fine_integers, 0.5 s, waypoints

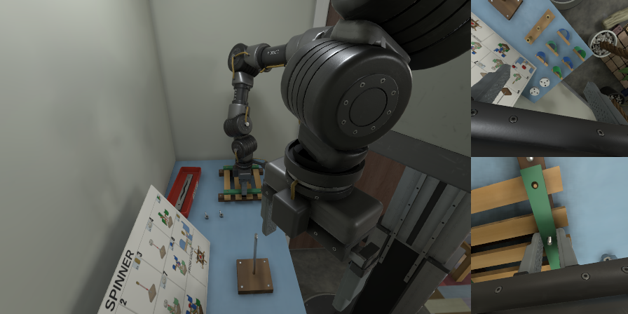R 177 -518 51, 0 0 -100, 52 85 0, 21. L 457 -9 423, 0 0 -100, 0 100 0, 110. Base. Camera 628 102 687, -47 -71 -53, -83 56 -1
17727,-51804,5093,-8535,-30212,10,2128,45748,-869,42339,-2,-31410,-13,11000,0,0,0

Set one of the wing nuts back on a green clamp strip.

17746,-51742,5446,-8534,-30214,3,3828,45732,-865,42341,-6,-31412,-8,11000,-7,-1,-4
